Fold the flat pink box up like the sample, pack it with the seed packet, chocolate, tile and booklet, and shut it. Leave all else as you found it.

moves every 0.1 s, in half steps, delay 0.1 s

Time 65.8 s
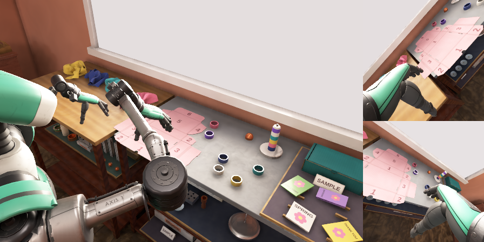C534 R475642435500600500582500558096t515488623i521606624m504606625r487607622l472604602e492611346 L404668498499600500419499442096t515512623i521394624m504394625r487393622l472396602e331675449

hold
Lm500502500
Li498500500m500519499r500511501l500502501
Li496500500m500544485r500542494l502524507
Li495500500m502556462r502564467l506554496
Lm502542456r503552448l507562468
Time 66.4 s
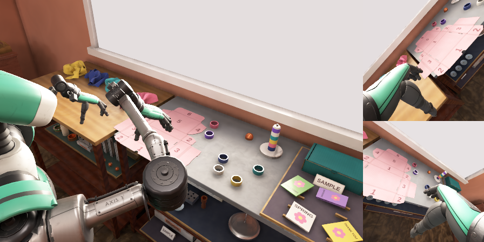C534 R475642435500600500582500558096t515488623i521606624m504606625r487607622l472604602e492611346 L404668498499600500419499442081t515512623i517394624m504438610r488436614l474422609e331675449

Li498500500m502518468r502525456l504538454
Lm501504486l502512463
Lm500501494r500500495l500499483
Lm500500496r500499495l501500494
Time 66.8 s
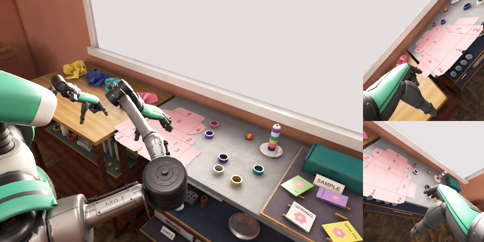C534 R475642435500600500582500558096t515488623i521606624m504606625r487607622l472604602e492611346 L404668498499600500419499442072t515512623i516395624m506456578r490461571l479461562e331675449

Rm500498500 Lm500500497l500500498
Ri498500500m500481499r500489501l500498501
Ri496500500m500456485r500458494l502476507
Ri495500500m502444462r502436467l506446496
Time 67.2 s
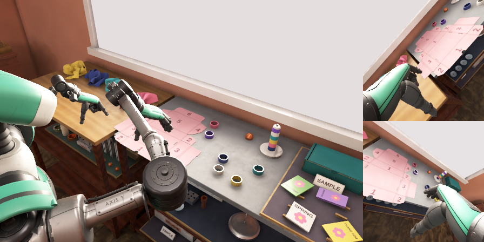C534 R475642435500600500582500558092t515488623i519606624m504585623r487591622l472598605e492611346 L404668498499600500419499442072t515512623i516395624m506456575r490460567l478461560e331675449

Rm502458456r503448447l507438468
Ri498500500m502481468r502475456l504462454
Rl502488462
Rm500499494l500500484
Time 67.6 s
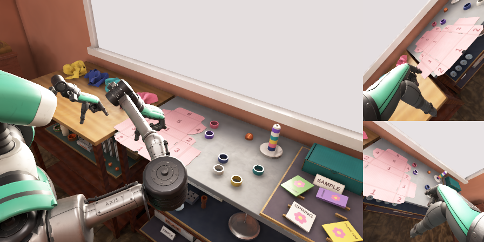C534 R475642435500600500582500558071t515488623i516605624m506543579r490539571l478539565e492611346 L404668498499600500419499442072t515512623i516395624m506456575r490460567l478461560e331675449

Rm500500495r500501495l501500494
Rl500500498 B502501502
B508504508
B515509516
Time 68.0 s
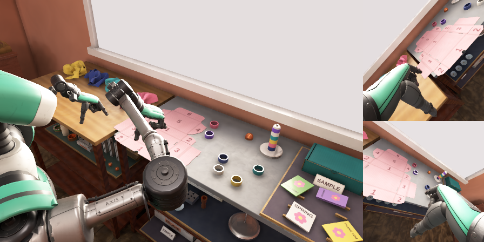C534 R475642437500600500581500558072t515488623i516605624m506543574r490540567l478539560e493611348 L403668498500600500419500441072t515512623i516395624m506456575r490460567l478461560e331675450

B523514524
B529518530
B534521535
B537522538
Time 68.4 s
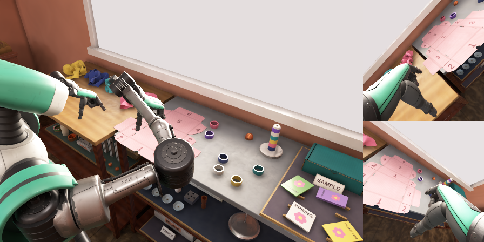C534 R473642460500600500575500566072t515488623i516605624m506543574r490540566l478539560e498611369 L395668515499600500425499434072t515512623i516395624m506456575r490460567l478461560e329675458

B538523540
B537523539
B535522537
R497498499 B531519533
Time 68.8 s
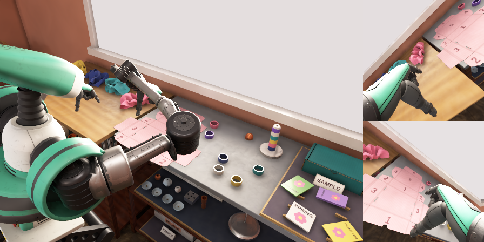C534 R468642484500600500569500573072t515488623i516605624m506543574r490540566l478539560e502611399 L386668530500600499432499427072t515512623i516395624m506456575r490460567l478461560e324675468

B526515528
B519511520
B512507512
hold
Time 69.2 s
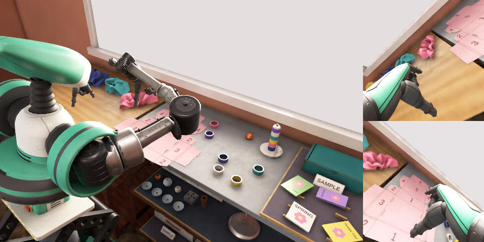C534 R464642499500600500564500577072t515488623i516605624m506543574r490540566l478539560e503611416 L379669540500600499436499423072t515512623i516395624m506456575r490460567l478461560e321675474

hold
hold
hold
hold
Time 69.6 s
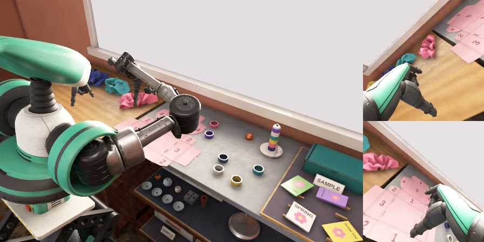C534 R463642498500600500564500577072t515488623i516605624m506543574r490540566l478539560e503611416 L379668539500600500437499423072t515512623i516395624m506456575r490460567l478461560e321675474

hold
E489502
E464507
E429514
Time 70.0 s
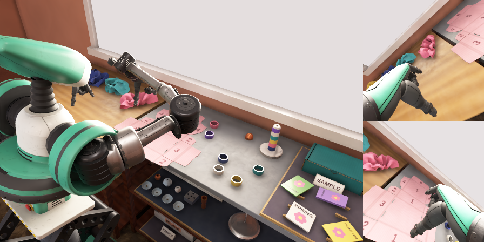C534 R463642498500600500564500577072t515488623i516605624m506543574r490540566l478539560e503611416 L379668540500600499437499423072t515512623i516395624m506456575r490460567l478461560e321675474

E396520
E374525
E366526
E375524
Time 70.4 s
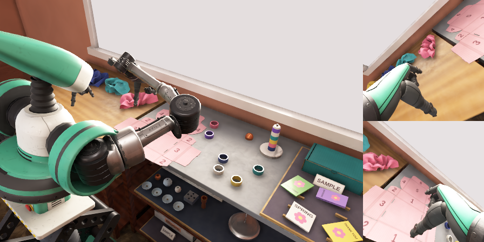C534 R463642498500600500564500577072t515488623i516605624m506543574r490540566l478539560e503611416 L379668540500600499437499423072t515512623i516395624m506456575r490460567l478461560e321675474

E400519
E436513
hold
hold
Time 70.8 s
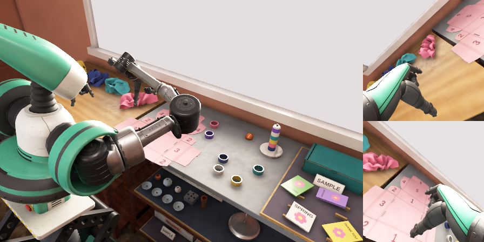C534 R463642498500600500564500577072t515488623i516605624m506543574r490540566l478539560e503611416 L379668540500600499437499423072t515512623i516395624m506456575r490460567l478461560e321675474

hold
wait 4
R498500499
R496502500500500504500
R491506500499498511500
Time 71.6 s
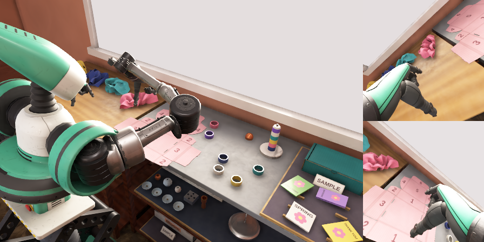C534 R463642498500600500564500577072t515488623i516605624m506543574r490540566l478539560e503611416 L379668540500600499437499423072t515512623i516395624m506456575r490460567l478461560e321675474

R487510499498498515500e502498497
R479514500496498520500e502498497
R473514499496498528500e502500497
R466514499495498534500e507508492
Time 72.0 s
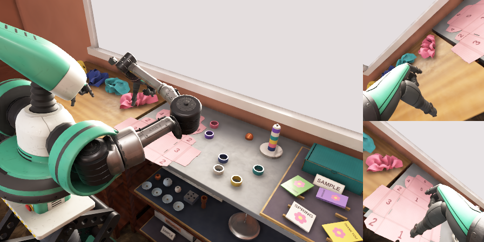C534 R459644498488599498562510578072t515488623i516605624m506543574r490540566l478539560e504612415 L379668540500600499437499423072t515512623i516395624m506456575r490460567l478461560e321675474

R460512498497500539500e508508490
R455510498495502545500e508508490
R451504498494504552500e509508489
R447496500493506558500e510510487
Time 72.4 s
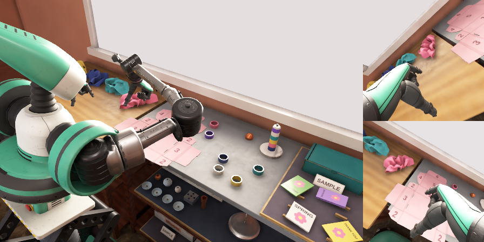C534 R450647498459591495557530577072t515488623i516605624m506543574r490540566l478539560e505613413 L379668540500600499437499423072t515512623i516395624m506456575r490460567l478461560e321675474

R446484502494510565500e510510487
R449472506492514571500e511512483
R453458511492518576500e511514483
R461442517490524579500e510514483
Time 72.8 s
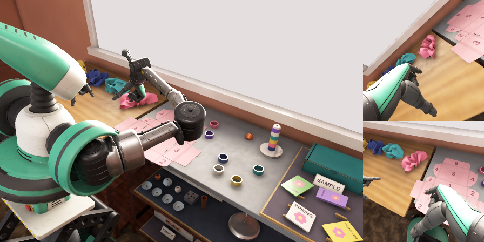C534 R436640499418557497539560570072t515488623i516605624m506543574r490540566l478539560e508615410 L379668540500600499437499423072t515512623i516395624m506456575r490460567l478461560e321675474

R474430527489528585500e511514481
R492416535487534589500e512514479
R513412542485538592500e511518483
R535410549481540597500e511522481
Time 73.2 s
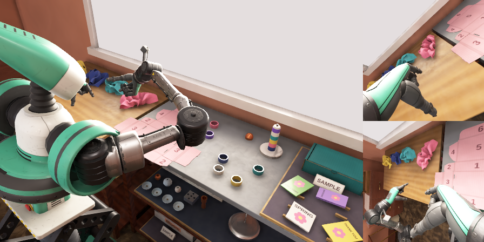C534 R432624505401508513514580559072t515488623i516605624m506543574r490540566l478539560e510618407 L379669539500600499437499423072t515512623i516395624m506456575r490460567l478461560e321675474

R554416555477542599500e509524484
R567426556471542601500e506528485
R574448552463540603500e503536490
R575470551457534606500e498542495
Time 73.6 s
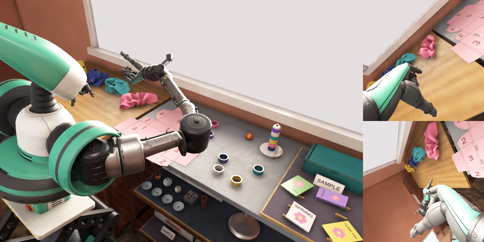C534 R444606518426449544470584546072t515488623i516605624m506543574r490540566l478539560e511623404 L379668540500600499437499423072t515512623i516395624m506456575r490460567l478461560e321675474

R570500548451526608500e496550500
R554528543446518610500e491558504
R536554538441512611500e484566507
R520570534437506614500e480570507
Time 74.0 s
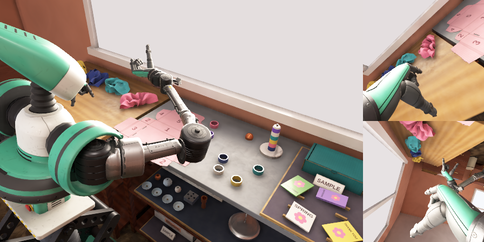C534 R460607529484436575421554529072t515488623i516605624m506543574r490540566l478539560e509634404 L379669540500600499437499423072t515512623i516395624m506456575r490460567l478461560e321675474

R511586529435504613500e476572507
R513600526433506609500e472572505
R528610524428512604500e470568500
R556620519423522592500e471560498
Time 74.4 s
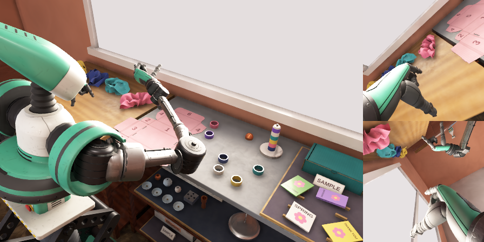C534 R465627536524483596403491522072t515488623i516605624m506543574r490540566l478539560e504648405 L379668540500600499437499423072t515512623i516395624m506456575r490460567l478461560e321675474

R582624509422526571500e478546495
R601612495427528549500e485530494
R610596479434526532500e492518493
R612582464438522521500e497510496
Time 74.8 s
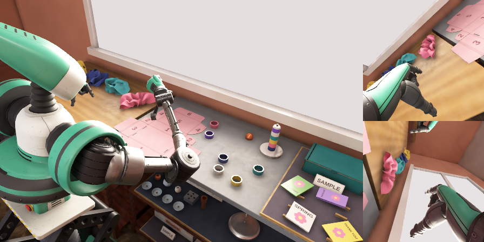C534 R483654536534546582420468551072t515488623i516605624m506543574r490540566l478539560e501655404 L379668540500600499437499423072t515512623i516395624m506456575r490460567l478461560e321675474

R605572451440516517500e500504496
R592560441446512516500e502500497
R578552434450508516500e502498497
R563546428452502517500e502498497
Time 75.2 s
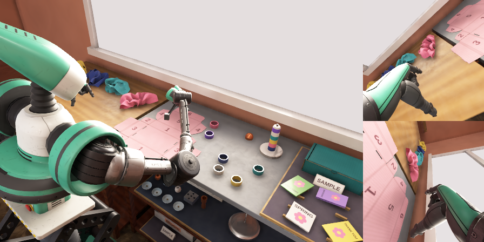C534 R503669524534578553430483570072t515488623i516605624m506543574r490540566l478539560e501655403 L379668540500600499437499423072t515512623i516395624m506456575r490460567l478461560e321675474

R551536425455498519500e504498497
R539530426462496520500e504498497
R530522430466494520500e502498497
R523514433470492520500e501496498
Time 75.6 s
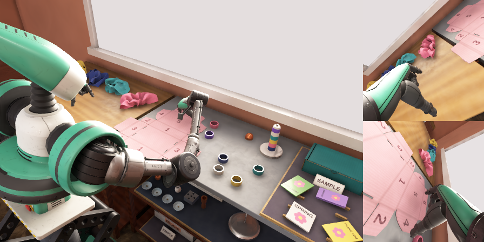C534 R513678506519595526430495571072t515488623i516605624m506543574r490540566l478539560e502655402 L379668540500600499437499423072t515512623i516395624m506456575r490460567l478461560e321675474

R517510436473490519500e503498499
R511506442479490518500e503498499
R509504450482492515500e501498498
R508502456485492515500e500498500
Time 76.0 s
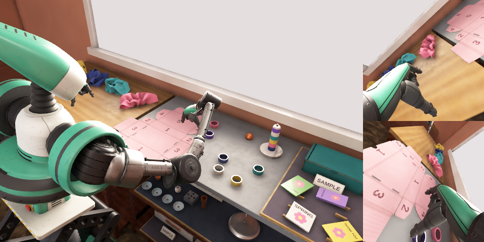C534 R515680495506599513426496568072t515488623i516605624m506543574r490540566l478539560e502655401 L379668540500600499437499423072t515512623i516395624m506456575r490460567l478461560e321675474

R504502463486492513500e502498501
R502500471490494510500e502498501
R502498480494496506500e500498500
R501498487495496504500e500498500
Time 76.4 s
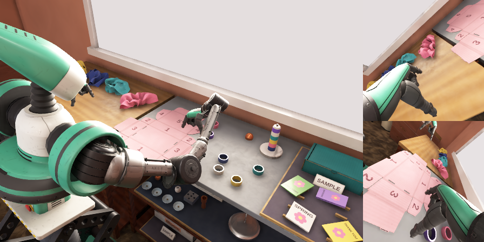C534 R516680487497600505424495564072t515488623i516605624m506543574r490540566l478539560e502655401 L379668540500600499437499423072t515512623i516395624m506456575r490460567l478461560e321674474

hold
hold
hold
hold
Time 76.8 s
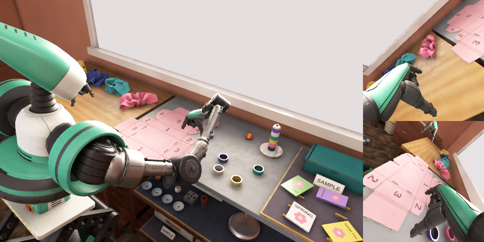C534 R515680486496600503423495563072t515488623i516605624m506543574r490540566l478539560e502655401 L379668540500600499437499423072t515512623i516395624m506456575r490460567l478461560e321675474

hold
R500498500
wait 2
R500504500t500501500i500499500 L529494493500520500500t500499500i500501500
R500508500t500506502i500494502 L560490487501540498500t500494502i500506502
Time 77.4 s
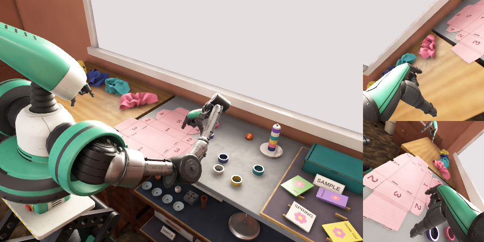C534 R515680486496600503423495563071t515488623i516605624m506543574r490540566l478539560e502655402 L381668539500600499433499426071t515512623i516395624m506456575r490460567l478461560e322674475

R502512501t500511501i500489501 L574488486501550498500t500489501i500511501
R502514501t500514500i499485498 L574490486499550497500t500486500i500515498
R502512501t500512498i500488496 L574488486500550496500t500488498i500512496
R502512501t500509493i500490489 L575488484500550496500t500491493i500510489
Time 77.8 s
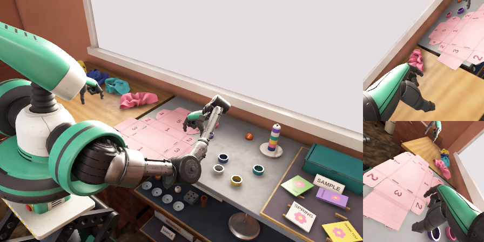C534 R516683486496600503423495563048t515503624i515589623m506543574r490540566l478539560e502656401 L396666536500600499411500454049t515497624i516411623m506456575r490460566l478461560e325670484

R502512501t500510487i501489484 L575488484500550496500t500490487i500511484
R502512501t501510485i501489487 L574490486500550496500t501490485i501511487e545486543
R502512501t501510488i501490493 L576496487500550496500t501490488i501510493e553490541
R502512501t501512494i501492499 L578504491502550497500t501488494i501508499e559492537
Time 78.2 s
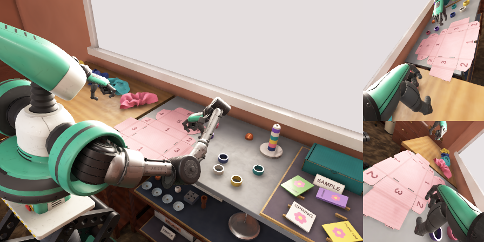C534 R516685487496600503423495563029t516515609i516575608m506543574r490540566l478539560e501656402 L411665533502600499401502488029t516485609i516425608m506456575r490460566l478461560e333667493

R502514501t500506498i501497499m500500499r500500499l501500499 L582518497502548497500t499494498i500503499m500500499r500500499l501500499
R502514501t500501500i500498500m500500501l501500500 L588534503500548496500t500499500i500502500
R501516503t500501500i500499500 L591556509499548497500t500499500i500501500
R501516503503500499500m500500501 L594570516500548496500
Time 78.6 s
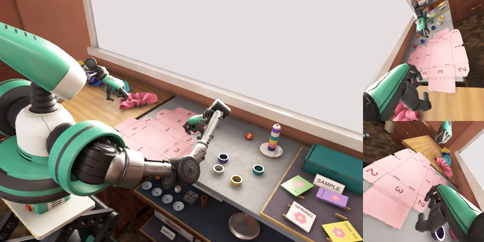C534 R517689487496600503423495563021t517521607i517571608m506543575r490540566l479539559e501657402 L429671533502600498403503522021t516479607i517429608m506456574r490460566l479461559e348666499

R502518501t500503499i500499500 L596578521500546496500t500497499i500501500
R503518499t500505498i501494498m500500498l500500499 L596580521502546497500t501495498i501506498m500500499r500500499
R503516502t500502500i500499500m500500499l500501500 L592578519502544497500t500498500i500501500m500500501r500500501
R501514503 L589574517502542497500i500499500m500500501l500500501
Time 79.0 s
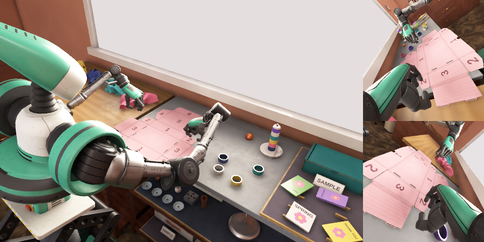C534 R517692487496600504423494563015t517525606i517567607m506543573r490540566l479539559e500658402 L448687538503600497415504553015t517475606i517433607m506456573r490460566l479461559e368662502

R501510503t500499501m500500501r500500501l500500501 L560552511502528497500t500501501r500500501
R500504500
Ri500501500 L502504501501502498500
hold
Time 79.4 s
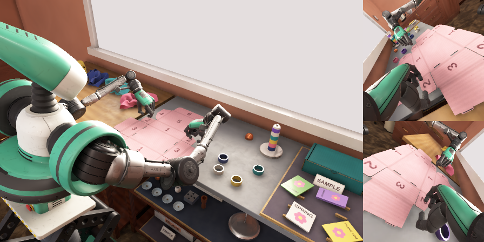C534 R517694488496600504423494563017t517525607i517569608m506543574r490540566l479539560e500658402 L455694539504600496423505564017t517475607i517430607m506456574r490460567l479461560e378658503

hold
hold
hold
R491510504 L486508504500498500500
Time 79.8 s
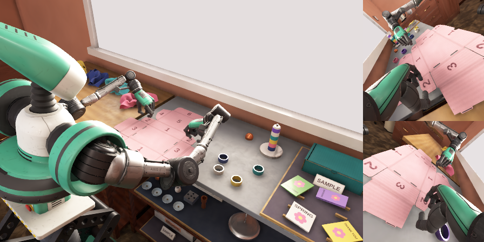C534 R517694488496600504423494563017t517524607i517570608m506543574r490540566l479539560e500658402 L455694539504600496423505564017t517476607i517430607m506456574r490460567l479461560e378658503

R483518511500498500500 L476518505500496500500
R485522510 L482522504
R494518506500498500500 L493520501
R500518500 L500518500
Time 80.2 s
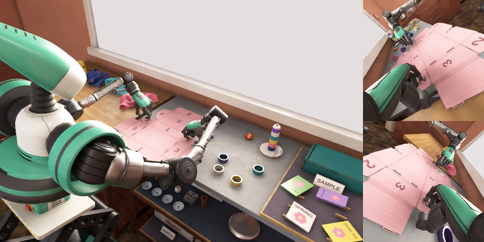C534 R515698489496600504422495562017t517524607i517570608m506543574r490540566l479539560e499659403 L452698540504600496422505562017t517476607i517430607m506456574r490460567l479461560e375660502

R501518498 L501518498
R500518500 L500518500
R501522498 L498520499i500500501
L500522500
